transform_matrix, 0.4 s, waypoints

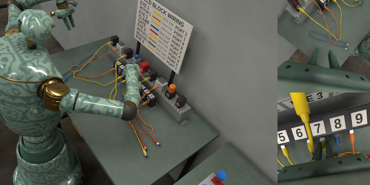R 559 -209 895, 23 -1 -97, 0 -100 1, 13. L 411 311 1116, 16 -30 -94, -89 -45 -1, 32. Base. Camera -128 -950 1937, 49 51 -71, 79 -60 12
right matrix: 0.973 -0.001 0.230 0.559 0.001 -1.000 -0.011 -0.209 0.230 0.011 -0.973 0.895; gripper: 0.013
left matrix: 0.424 -0.891 0.162 0.411 -0.838 -0.453 -0.303 0.311 0.343 -0.008 -0.939 1.116; gripper: 0.032
base: 0.000 0.000 0.000

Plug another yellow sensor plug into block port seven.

right matrix: 0.973 -0.003 0.230 0.570 -0.002 -1.000 -0.007 -0.209 0.230 0.006 -0.973 0.896; gripper: 0.000
left matrix: 0.424 -0.891 0.161 0.412 -0.838 -0.453 -0.303 0.311 0.343 -0.007 -0.939 1.116
